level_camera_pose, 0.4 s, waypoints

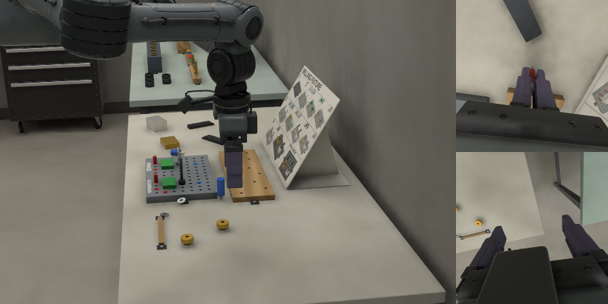R 0 486 1178, 0 100 0, 4 0 -100, 94. L -13 750 2113, 0 100 0, 99 0 12, 10. Base. Camera 793, -1 35 93, 100 2 0
R500621544500600500504500400094 L497687778500600500599500512010 B500500500

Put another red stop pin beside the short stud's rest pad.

R500622545500600500504500400094 L468681759500600500599500512000
